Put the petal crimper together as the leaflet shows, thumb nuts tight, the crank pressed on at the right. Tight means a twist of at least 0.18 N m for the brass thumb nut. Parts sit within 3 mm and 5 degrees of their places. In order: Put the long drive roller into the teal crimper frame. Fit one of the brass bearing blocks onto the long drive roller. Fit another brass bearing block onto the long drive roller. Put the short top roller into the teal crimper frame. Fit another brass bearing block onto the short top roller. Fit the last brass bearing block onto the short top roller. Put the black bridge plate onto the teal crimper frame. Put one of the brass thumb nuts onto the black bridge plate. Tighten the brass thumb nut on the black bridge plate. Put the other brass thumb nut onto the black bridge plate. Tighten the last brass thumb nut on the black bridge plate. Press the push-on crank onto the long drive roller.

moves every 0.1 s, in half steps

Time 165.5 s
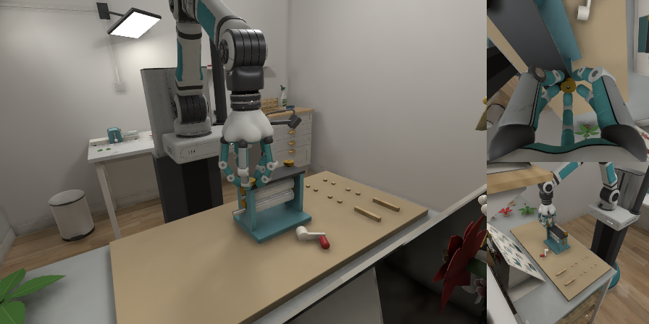C520 R502552375500600500433500425031t500477646i523493647m514519646r486519646l478493646e464447460

R498498501500398500500
R498498501500398500500
R498498501500398500500
R498498499500396500500
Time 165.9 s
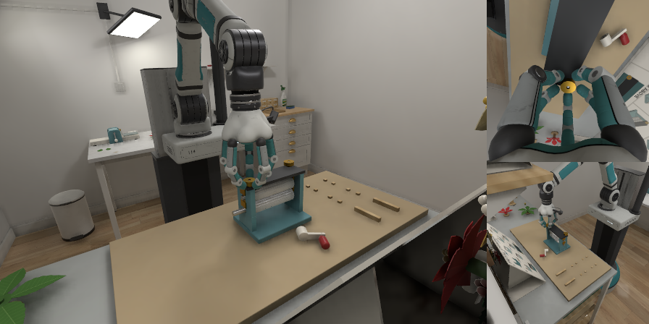C520 R502552375500600499504499400031t500476647i523493647m514519646r486519646l478493646e464447460

R498498501500396500500
R498498501500398500500
R498498501500398500500
R498498501500398500500
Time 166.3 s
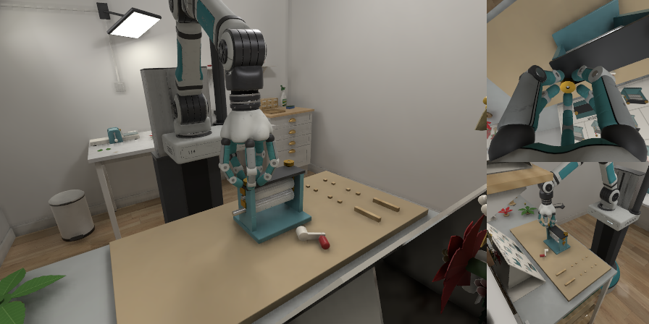C520 R502552375500600500573499432031t500477647i523493647m514519646r486519646l478493646e464447460

R498498501500398500500
R498498501500398500500
R498498499500398500500
R498498499499398502500
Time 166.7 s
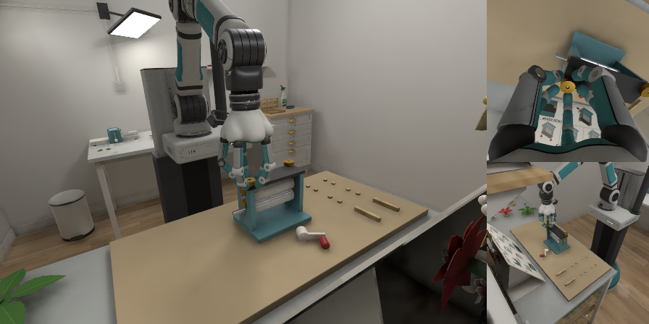C520 R502552375500600500600500503031t500477647i523493647m514519646r486519646l478493646e464447460

R498498501499396502500
R499500502500396500500
R498500501500398500500
R498498501500398500500
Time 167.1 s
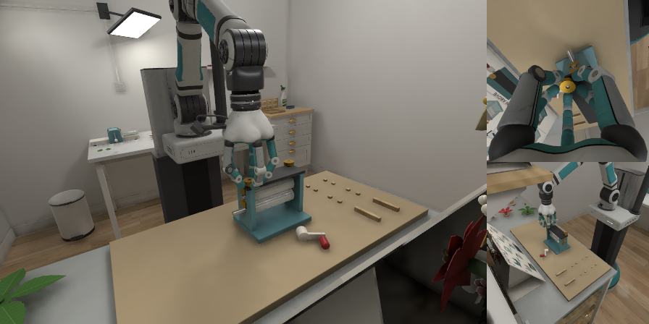C520 R502552375500600500569500572031t500477647i523493647m514519646r486519646l478493646e464447460

R498498501500398500500
R498498501500398500500
R498498501500398500500
R498498501500416500500
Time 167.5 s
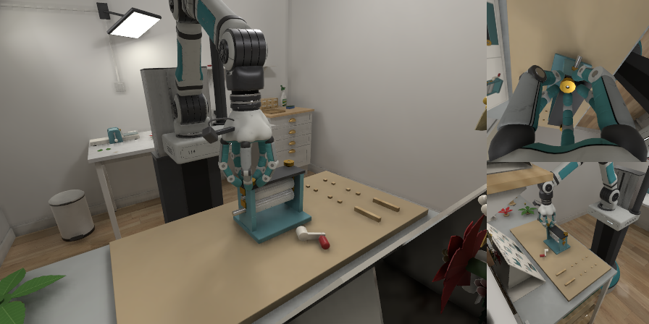C520 R502552375500600500499500600031t500477647i523493647m514519646r486519646l478493646e464447460

R498498501501458498500
R498498501501488498500
hold
hold
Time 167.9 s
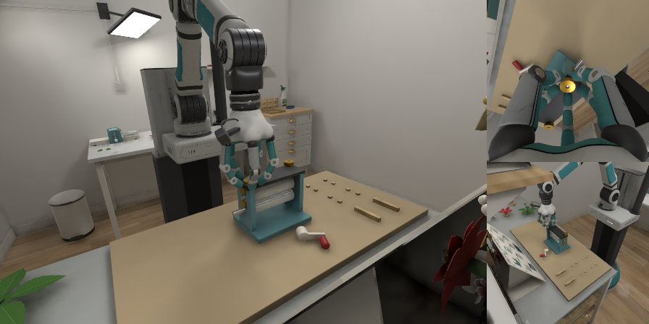C520 R502552375500600500479500598031t500477647i523493647m514519646r486519646l478493646e464447460

R498498499500504500500t500503500i496501500m498498500r502498500l503501500
R498498499500508500500t500505500i495502500m497497500r503497500l504501500
R498498501500512500500t500505500i494502500r503497500l505501500
R498498501500520500500t500505500i494502499m497496500r503496500l505501500
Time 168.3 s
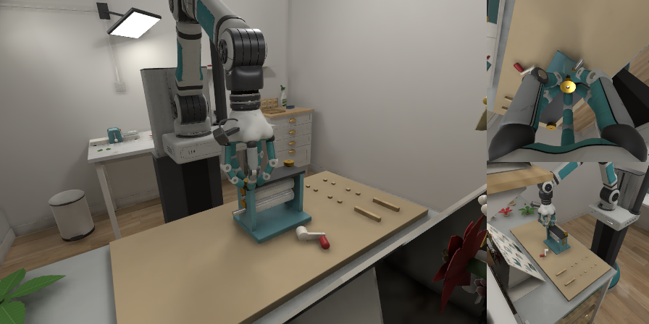C520 R502552375500600500484500599026t500480647i520494647m512517646r488517646l480494647e464447460

R499498502500554500500t500501500i499500499r503496500l501500500
R499498502500588500500m499498500r499500500
R498500501500602500500t500506497i491503495m496495496r503494496l508502496
R498500501500604500500t500511494i483506491m492490492r507489492l515504492
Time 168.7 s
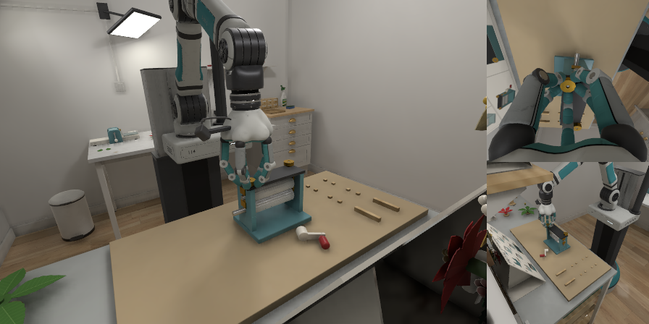C520 R502552375500600500540500592022t500481647i519493647m512515647r489516647l481494647e464447460

R498498501500604500500t500515492i479507489m489486490r511485490l520505489
R498498501500602500500
R498498501500602500500i481506490m489487491
R498498501500604500500t500513493m489488491l519503490
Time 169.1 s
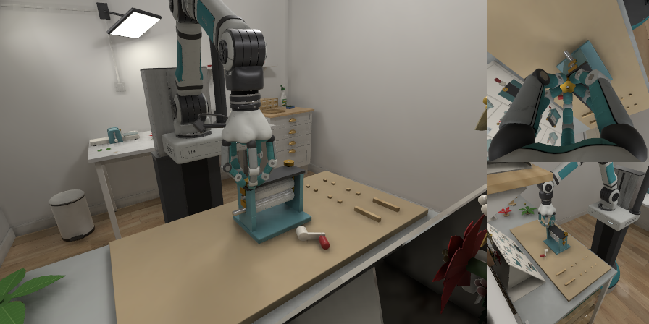C520 R502552375500600500593500537020t500482646i517495647m511514646r489515646l482496646e464447460

R498498501500604500500
R499498502500604500500
R498498501500604500500i481504489l519502489
R498498499500604500500
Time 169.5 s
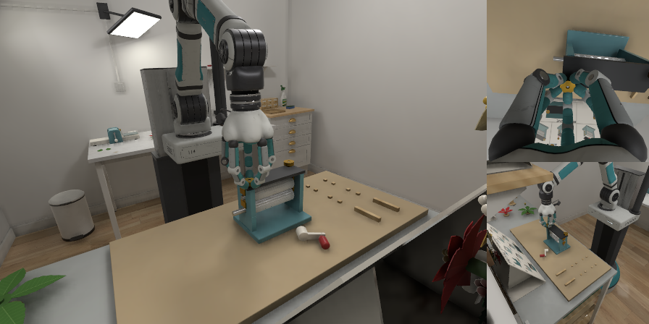C520 R502552375500600500592500461020t500483646i517495647m511514646r489515646l482495647e464447460

R498498499500604500500
R498498501498604499500
R498498501498602499500
R498498501501602498500i481504489m489488491r511487490
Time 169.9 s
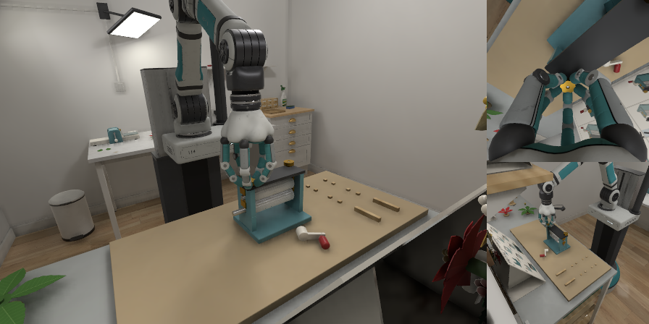C520 R502552375500600500546500411020t500482646i517495647m511514646r489515646l482495646e464447460

R498498501501604498500
R498498501500604500500
R498498501500598500500
R498498501500584500500
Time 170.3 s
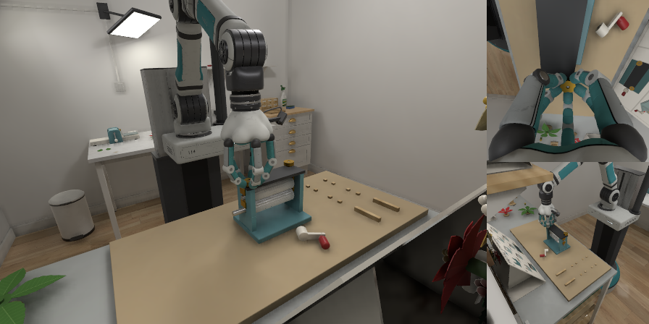C520 R502552375500600500463500407020t500482646i517495647m511514646r490515646l482495646e464447460

R498498501500572500500
R498498501500566500500i481504489m487489491r510487491l519501489
R498498501498564499500
R498498499498564499500l520500489
